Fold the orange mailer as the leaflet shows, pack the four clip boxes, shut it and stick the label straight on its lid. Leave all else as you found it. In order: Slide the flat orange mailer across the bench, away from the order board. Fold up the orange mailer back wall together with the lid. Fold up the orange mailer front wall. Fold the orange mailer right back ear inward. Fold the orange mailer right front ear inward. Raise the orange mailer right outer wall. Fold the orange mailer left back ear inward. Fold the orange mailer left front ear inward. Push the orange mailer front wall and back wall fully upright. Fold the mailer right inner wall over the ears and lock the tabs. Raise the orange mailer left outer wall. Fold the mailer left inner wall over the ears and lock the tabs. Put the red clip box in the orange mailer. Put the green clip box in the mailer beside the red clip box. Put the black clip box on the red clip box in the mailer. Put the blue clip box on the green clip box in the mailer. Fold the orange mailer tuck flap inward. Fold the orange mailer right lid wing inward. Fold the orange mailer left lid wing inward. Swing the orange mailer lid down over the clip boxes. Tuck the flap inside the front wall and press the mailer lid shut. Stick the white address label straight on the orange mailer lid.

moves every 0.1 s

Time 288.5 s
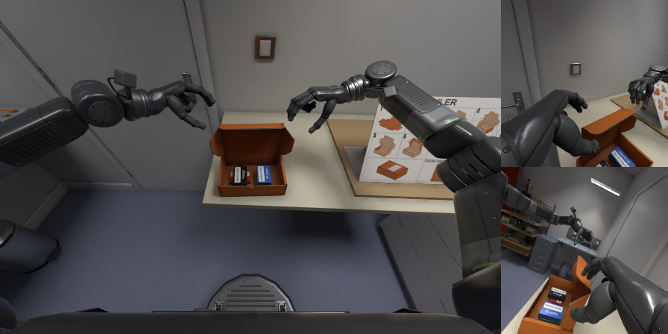C549 R538580362448582477415449512065t515507625i523586626m506586626r490540566l478540559e605561300 L469568357573568508480531407065t515493625i524413625m506414626r490460566l479461560e372556277

R501499498 L506491498507518507500
L505494499507517506500
L503500501507517505500
L500503502507518505500
L497506502508518504500
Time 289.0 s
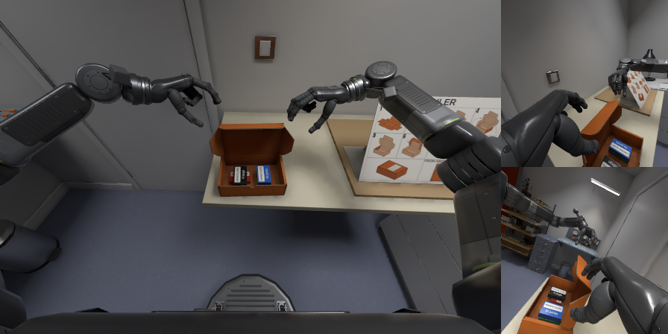C549 R538580362448582477415449512065t515507625i523586626m506586626r490540566l478540559e605561300 L470567357565576493446539425065t515493625i524413625m506414626r490460566l479461560e377560285

L495508502508518503500
L494510502508518503500
L494510501508518503500
L493511502508517502500
L493512502508518501500
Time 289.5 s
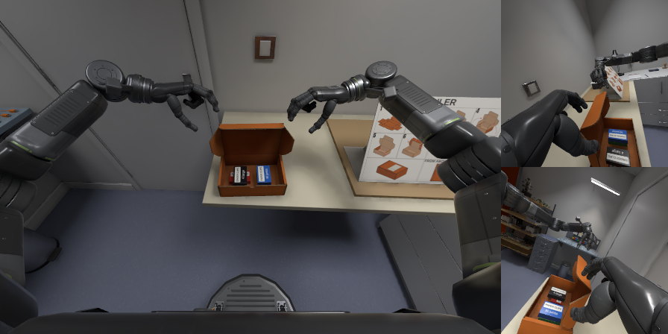C549 R538580362448582477415449512065t515507625i523586626m506586626r490540566l478540559e605561300 L466573359558580485425545452065t515493625i524413625m506414626r490460566l479461560e383566291

L493513503509518500500e515507514
L493513502509518500500
L492512502508518499500
L493510501507515499500
L496506500504508499500
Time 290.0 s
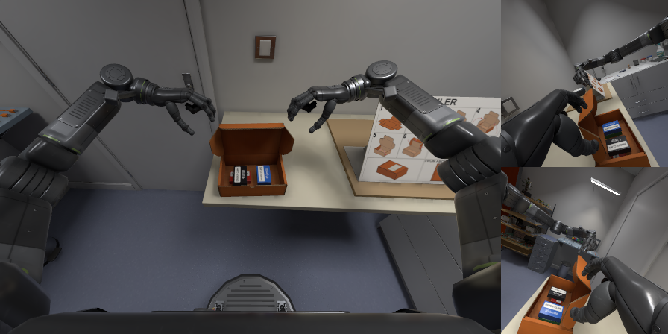C549 R538579362448582477415449512065t515507625i523586626m506586626r490540566l478540559e605561300 L463579360554582480416551483065t515493625i524413625m506414626r490460566l479461560e391570298

hold
hold
hold
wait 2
R500499498 L501499499
L501499499
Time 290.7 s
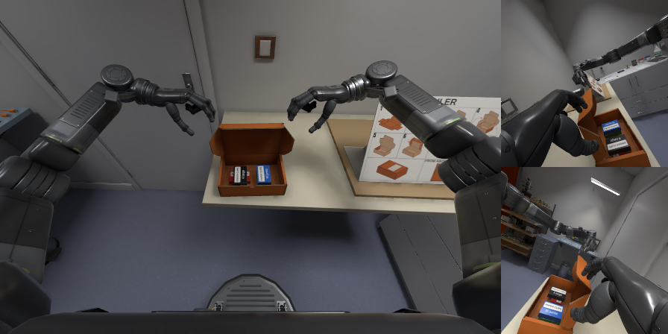C549 R538579362448582477415449512065t515507625i523586626m506586626r490540566l478540559e605561300 L463580360554582479416551483065t515493625i524413625m506414626r490460566l479461560e392570298

hold
hold
R491504506494501504500e485512509 L508505507494499496500
R482510513487503508500e472523516 L516510514488497492500
R478516516485503509500e467525516 L521515517486497491500
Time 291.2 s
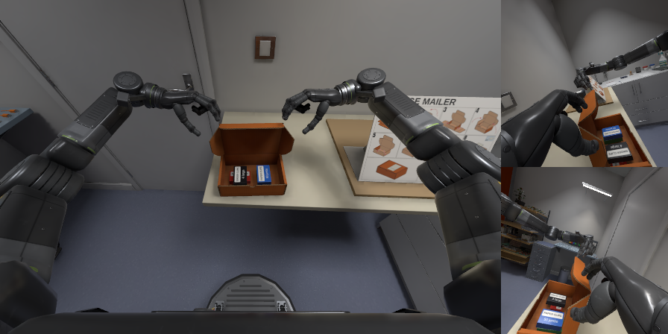C549 R534582365441575469419445520065t515507625i523586626m506586626r490540566l478540559e600566303 L467582364560575472420555475065t515493625i524413625m506414626r490460566l479461560e396572301

R479515514488503507500e471520512 L520515515488497492500
R481513506493502504500e479516507 L518514508493498495500
R484511500e486512504 L515511501
R486506497 L514505498
R486502497 L514503498
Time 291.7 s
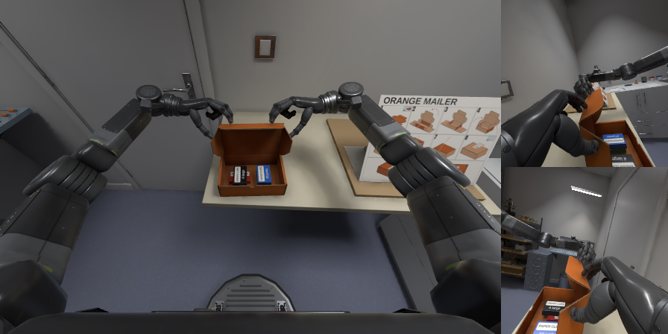C549 R525588368437569464422443527065t515506624i523586626m506586626r490540566l478540559e590573306 L475588367565568467424557469065t515494625i524413625m506414626r490460566l479461560e404576304

R487502497502500500500t500501500 L513503498502500500500t500499500
R489504496503500500500t500502500 L511504496503500500500
R494506491507500501500 L507505491507500500500t499498500
R498507485512500501500t499504500m500497500 L503507485512500500500
R500508479516500500500t499508500i500498500m500494499r500500498l501500499 L501508479516500501500m500501500e479509482
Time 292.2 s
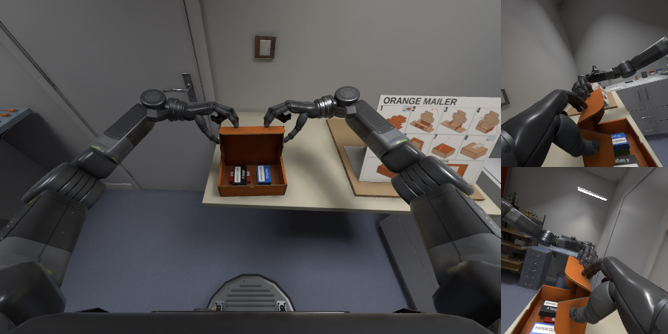C549 R521590364436572473423439519066t516506624i523587626m507588625r490540566l478540559e593577304 L480590363565572476424561477067t516494624i524413625m507412625r490460566l479461560e402580302

R500509477518500500500m499494499r500500497l500500497 L501509477518500501500i500501500m500501500e477508480
R500511478519500500500 L502511478519500501500t499494500i500503500m500504500r500500499l500500499
R500513478519500500500r500500497l500500498 L502512478519500501500t500492500i500504500r500500497l500500497
R500514479519500500500r500500497l501501498e521510477 L502513479519500501500m499505500
R501515480519500500500l501501498 L501515479519500502500r500500497l501500497
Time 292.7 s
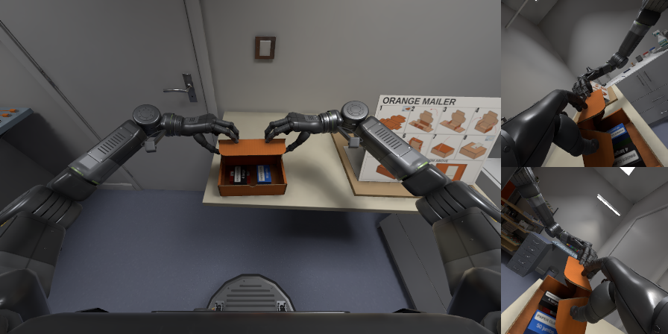C549 R521595354435576499424435498063t516508625i523586626m507588625r490540561l479540555e605583293 L480595354565576502424565498064t516492625i524414625m507412625r490460563l478460557e392585292

R501516481519500500500t499503500i500500499m499495501r500501498l500501498 L501517481519500502500r500500497l501499498
R500518482519500500500t499501500i500501500m500496501l500500499 L501518482519500502500t499497500i499502500m500504500r500500497l501499498
R500518483519500500500m500497500 L501518483519500501500t500499500i499501500m500503500r500499498l500499498
R500518484519500500500t500501500r500500501l501499501 L501518484519500501500l500500499
R500519485519500500500t500501500i500501500r500500502l501499502 L500519485519500501500t500499500i500499500m500501500r500499501l500501501e492509479
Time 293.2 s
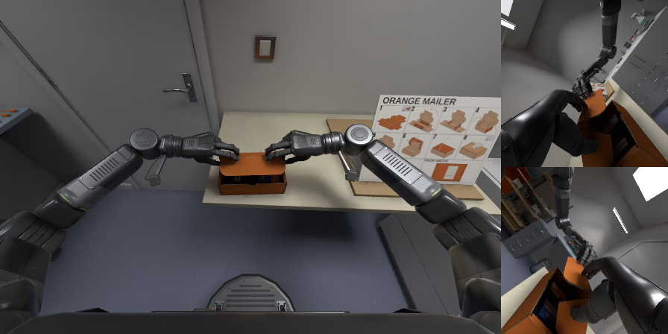C549 R521604346435572525424440476065t515507624i523587626m507587625r490541561l479540555e612590281 L480604345564572528423561520064t515492624i523415625m507412625r490459560l479459554e386591280

R500519487518500500500t500502500i500499500 L500519487518500501500t500501500r500500502l500501502
R500512492511500500500t500504500m500497500 L500513492512500501500
R500504497504500500500t500505500m500496500r500500499l500500499 Lr500501502l500500502
Rr500501498l500501498 Lt500498500i500501500
Ri500499500 Lt500496500m500502500r499500500
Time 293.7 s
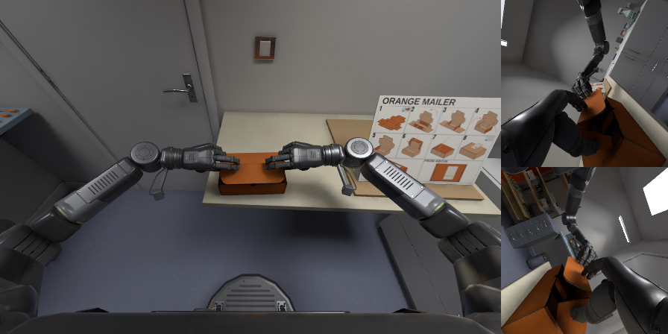C549 R521608344435568535424444468064t515507624i523586626m507587625r490541561l479540555e614593275 L480608343563568538423557528066t515493624i524414625m507411625r491460563l478460557e384594275

Rt500503500m500497500 L500499501499500500500t500495500i500502500m499503500r499499499l501500499
Ri500500499r500500501l500500501 L496495505494500500500t500496500r500499498l501500498
Rt499502500i500501500m500498500l500499502 L491490512488500500500t500497500i500501500
Rt500501500r500499502 L490491516484500499500i500502500l500500499
Rr500499502l501499502 L493497518482499499500t500502500i500499500m501500500r500502503l500501503
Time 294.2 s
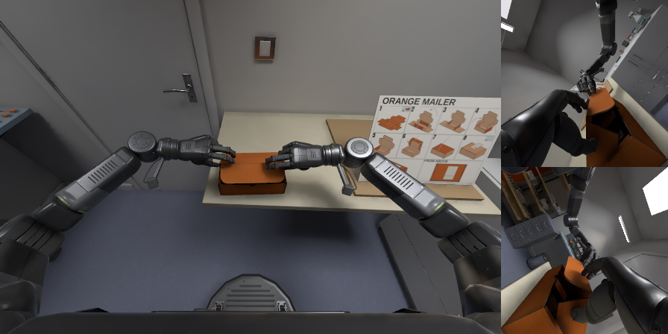C549 R521608344435568535424443468065t515506624i523587626m506587625r490541562l478540556e613593275 L477606347564573525423561517060t515490624i524416625m506414625r490459561l479460556e385591279

L496504518482499499500i500498500m500499500
Rt500503500m500497500 L499507516485500500500r500501503
Rt500504500i500499500 L500505509491500500500r500500502l500500502
Rm500496500r500500499l500500499
Rm500496500 Lr500499501
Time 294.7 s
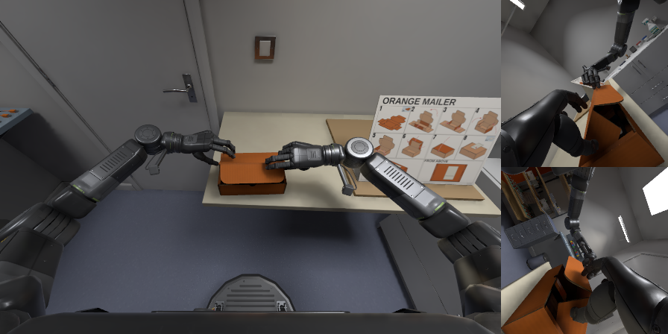C549 R521608343435568535424443468065t515507624i523586626m506587625r491541563l479539557e613593275 L477608352564576512423564505064t515492624i524414625m506413625r490461566l479461560e390591285

R499499499 L499499499500500500500
hold
hold
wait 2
Rt500502500m500497500 L500500500
R501499498i500501500 L501502502498500500500
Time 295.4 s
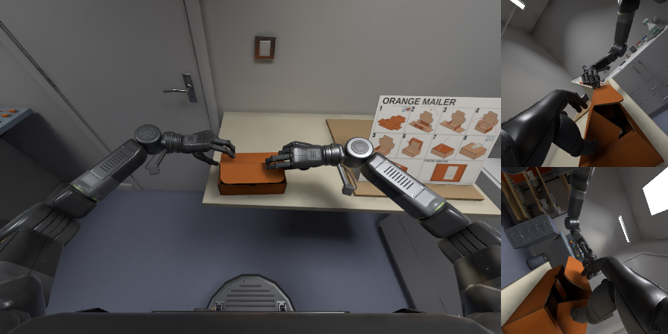C549 R521608343435568535424443468065t515507624i523586626m506587625r491541562l479539556e614593275 L477608352564576511423564505064t515492624i524414625m506413625r490460566l479461560e390591285

R508494498498500500500r499500501l500500501 L502506505494501500500
R516488495496499500500t500502500m500498500 L502509507492500499500
R516488484496499500500 L502510505493500499500
R510490469t500499500m500502500r500500502l500500502 L502510501495500500500
R502494459499500500500 L502509499
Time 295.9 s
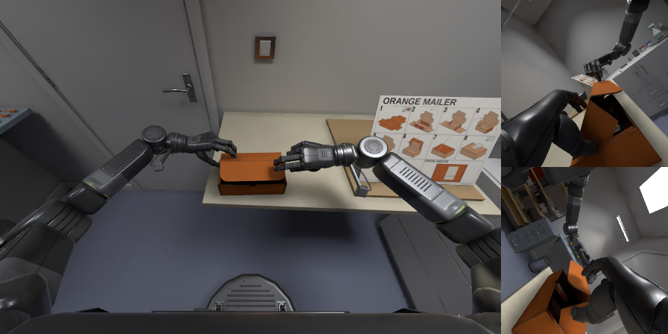C549 R527604336435569531424442470063t515508624i523587626m506585625r490540564l478539557e619590269 L478613355565576503424565499065t515492624i524411625m506413625r490460566l479461560e394593288

R495495458499501500500r500500502e518488475 L501509498i500503500
R482497467498502501500r500500502l501500501e509493487
R469497478497502501500e499501502 Lt500501500
R460497489496503502500e490507515 L501505500i500505500
R457498496496503502500 L501505500499500500500t501503500i501505501
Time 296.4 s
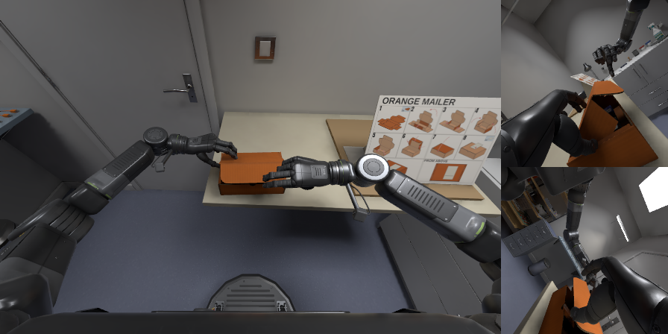C549 R518602323435570531424440474064t515507624i523587626m506587625r490540566l479539559e622588266 L478614355564576503424564498064t514491624i523411625m506413625r490460566l479461560e394593289

R456498499496503502500
R459498498496503501500 Li500506501
R475498499 Lt501504500
Lt501505500i500506500
R500500500500501501500 Li500506500
